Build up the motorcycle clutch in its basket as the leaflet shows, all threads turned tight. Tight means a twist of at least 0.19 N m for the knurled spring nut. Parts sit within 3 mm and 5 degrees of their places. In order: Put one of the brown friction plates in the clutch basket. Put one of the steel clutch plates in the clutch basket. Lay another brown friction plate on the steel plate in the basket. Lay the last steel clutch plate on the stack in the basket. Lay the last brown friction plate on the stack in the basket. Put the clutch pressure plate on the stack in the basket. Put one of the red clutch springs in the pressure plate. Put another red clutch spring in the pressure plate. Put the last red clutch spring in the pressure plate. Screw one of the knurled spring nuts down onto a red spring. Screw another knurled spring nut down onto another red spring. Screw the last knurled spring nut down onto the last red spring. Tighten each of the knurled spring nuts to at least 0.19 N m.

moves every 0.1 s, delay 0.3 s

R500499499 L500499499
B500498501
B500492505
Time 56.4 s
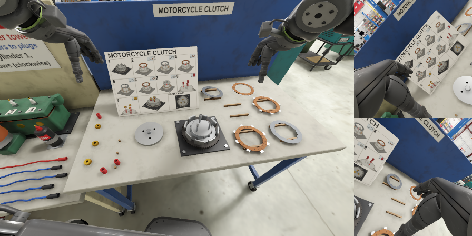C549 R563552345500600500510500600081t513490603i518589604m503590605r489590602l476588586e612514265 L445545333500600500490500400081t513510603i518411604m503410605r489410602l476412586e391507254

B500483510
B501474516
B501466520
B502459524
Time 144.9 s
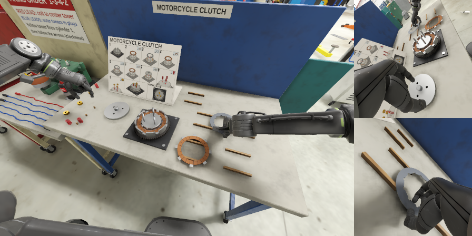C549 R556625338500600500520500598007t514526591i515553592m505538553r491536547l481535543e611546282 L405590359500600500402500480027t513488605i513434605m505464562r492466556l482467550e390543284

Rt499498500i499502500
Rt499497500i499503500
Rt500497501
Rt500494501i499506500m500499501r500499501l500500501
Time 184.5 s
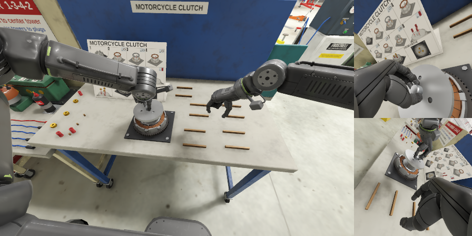C549 R539590335500600501410500543026t513512605i512566605m505537562r492534555l482533550e615537276 L472598352500600500544500410014t512475604i520448605m505447605r492464547l482465543e420521302

hold
L499498498
hold
hold
L499498499
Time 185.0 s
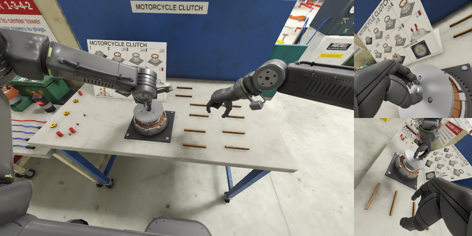C549 R539590335500600501410500543026t513512605i512566605m505537562r492534555l482533550e615537276 L472598352500600500544500410014t512475604i520448605m505447605r492464547l482465543e419521302

hold
hold
L499510499
L499521499
L499528498e507514509
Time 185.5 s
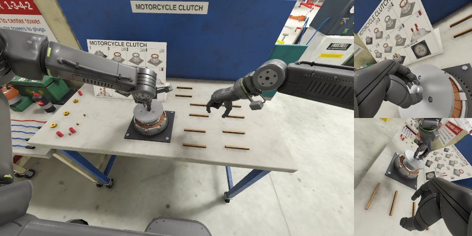C549 R539590335500600501410500543026t513512605i512566605m505537562r492534555l482533550e615537276 L471598352500600500544500410014t512475604i520448605m505447605r492464547l482465543e419521302

L500527498e507514509
L500519498e506509506
Li499507497m500507496
Lt499485495
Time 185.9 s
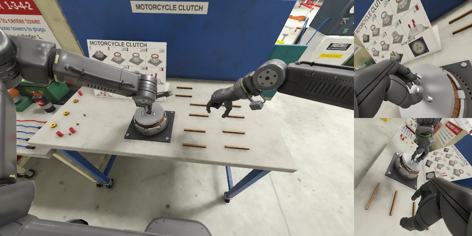C549 R539590335500600501410500543026t513512605i512566605m505537562r492534555l482533550e615537276 L471605352500600500544500410014t513475604i520450605m505448605r492464547l482465543e420525304

hold
Lt499484494i499509497
L500502499t499486496i499507498m500506498
L500502499t500496499i500503499m500502499
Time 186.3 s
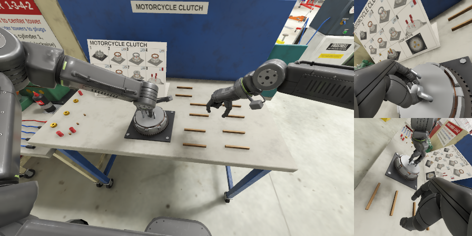C549 R539590336500600501410500543026t513512605i512566605m505537562r492534555l482533550e615537276 L471608352500600501545501411015t513475604i520448605m505448604r492464547l482465543e421526305

Lt500501500i500499500m500499500
Lt500502500m500499500
Lt499502500i500498500m500498500
Lt499502500i500498500m500498500
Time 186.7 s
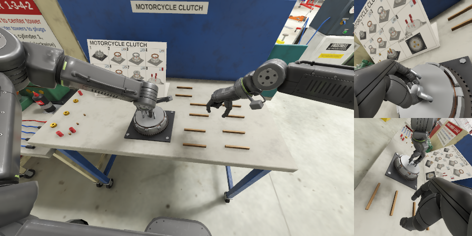C548 R539589336500600501410500543026t513512605i512566605m505537562r492534555l482533550e615537276 L471608352500600501545501411016t514476604i520447606m505447605r492464547l482465543e421526305

Lt500505500i500493500m500494500r500501501l500501501
Lt500506500i500491500m500494501r500500503
Lt500504500i501490499m500495500r500501503l500502504
Li501493499m500497500r500503505l500501503
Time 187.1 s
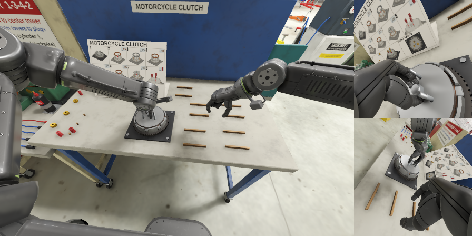C549 R539589335500600501410500543026t513512605i512566605m505537562r492534555l482533550e615537276 L471609352500600500544500410022t513479605i519445605m505444605r492464547l482465543e421526305

Lr500502507l501501505
Li501498500r500501507
Li501500500r500499506l501501503
Lr499499505
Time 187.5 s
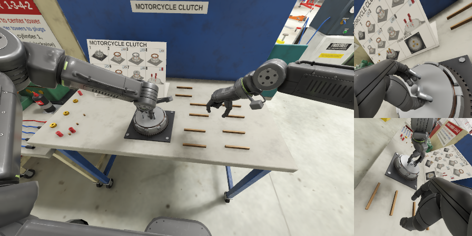C549 R539589335500600501410500543026t513512605i512566605m505537562r492534555l482533550e615537276 L471609352500600500544500410034t513483605i520435605m505439605r492467552l482467547e421526305

L499498499i501502500r499499505l500500501
L499483499i501503501
L496468499i501504501
L485462497500498499500r501500500
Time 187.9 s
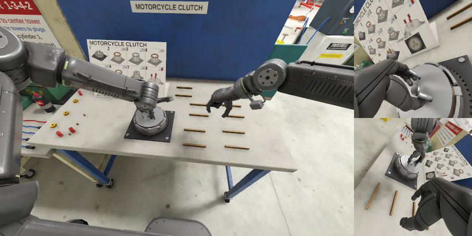C549 R539589335500600501410499543026t513512605i512566605m505537562r492534555l482533550e614537276 L471608352499600500544500410034t513483605i520434605m505439605r491467556l482468550e422526305

L470468494500496500500i500503500r501501498e473486479
L453480493500494500500i499501500r500501497e464494475
L442492492500492500500r500500497e459502472
L436501491500492500500e456510469
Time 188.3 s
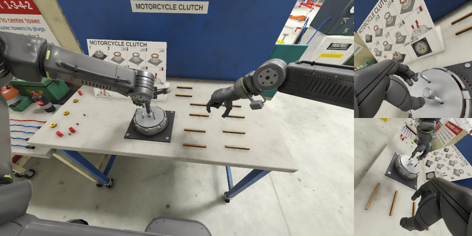C549 R539590335500600501410499543026t513512605i512566605m505537562r492534555l482533550e615537276 L467597351500600500546500411032t513483605i521438606m505439605r492466559l482467550e415521299

L435506491500492500500e457514467
L435508490500493501500
L436510490500494501500e459529464
L437511490500494501500e459542462
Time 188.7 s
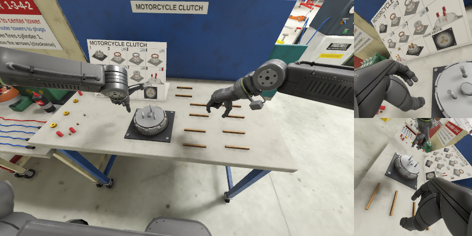C549 R539590335500600501410500543026t513512605i512566605m505537562r492534555l482533550e615537276 L445596348501600500554500416032t513483605i520439606m505439605r492466556l482467550e399523288

L437512491500494501500e463548460
L436513491500494501500e468549457
L436513490500494501500e476545459
L435512490500494501500
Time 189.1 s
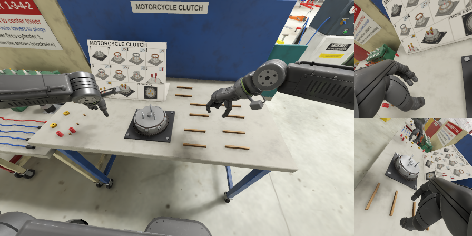C549 R539590335500600501410500543026t513512605i512566605m505537562r492534555l482533550e615537276 L422600345501600500560500420032t513483605i520439606m505439605r492466556l482467550e384537273

L437512490500494501500
L440516491500495501500
L447521492500495501500
L462528494
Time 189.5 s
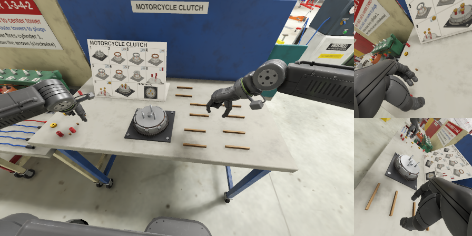C549 R539590336500600501410500543026t513512605i512566605m505537562r492534555l482533550e615537276 L398605342500600500566499425032t513483605i520439606m505439605r492466556l482467550e377551258

L478531496501498500500
L491523498
hold
hold
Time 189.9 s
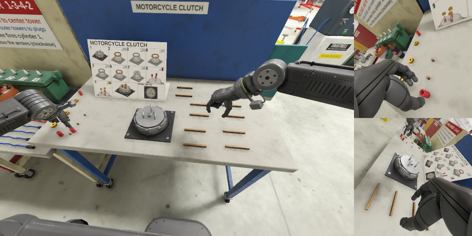C549 R539590336500600501410500543026t513512605i512566605m505537562r492534555l482533550e615537276 L383614340500600499569499428032t513483605i520439606m505439605r492466556l482467550e376555252

hold
hold
hold
hold
L502499499
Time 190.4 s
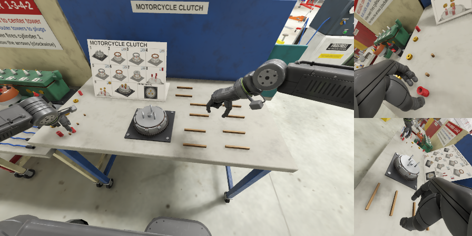C549 R539590336500600501410500543026t513512605i512566605m505537562r492534555l482533550e615537276 L382617340500600500570500428032t513483605i520439606m505439605r492466556l482467550e376555252

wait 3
L500505500t500497500i500504500m500502500
L500510501500499501500t500492500i500509500m500508500
L500511501t500488500i500513500m500511500
L501508500t499489500i500506500m500511500
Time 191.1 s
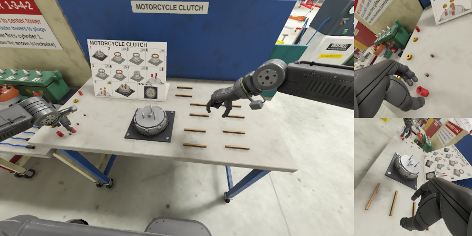C549 R539590336500600501410500543026t513512605i512566605m505537562r492534555l482533550e615537276 L382617340500600500570500428032t513483605i520439606m505439605r492466556l482467550e376555252

L501504499500500500500t500496500i500506499m500505500
Lt500498499m500500499
Lt501492497i499508498m500502498r500500498l500500499
Lt502484494i498509497m500505497l500500498
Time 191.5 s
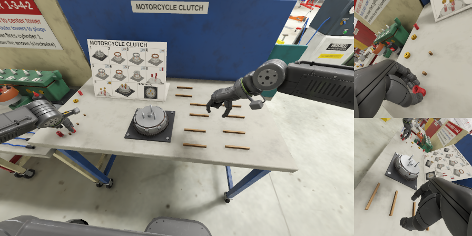C549 R539590336500600501410500543026t513512605i512566605m505537562r492534555l482533550e615537276 L382621341499600500570500429012t513473605i520449606m505449605r492466556l482467550e376555254

Lt502488496i498507498m500504499r500500497
L501497500i498507498m500505499l501500498
L503486500r500500498l501499498
L508474501i499508497m500505498r500500498
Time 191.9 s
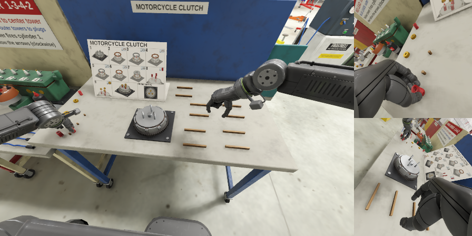C549 R539590336500600501410500543026t513512605i512566605m505537562r492534555l482533550e615537276 L382622341500600500570500429009t513472604i520451606m505450604r492466554l482467549e376555254

L522467503r500500498l500500498
L538466506
L551470510t501488496r500500498l500500498
L557473511t501486495i498508497m499505497r500500498
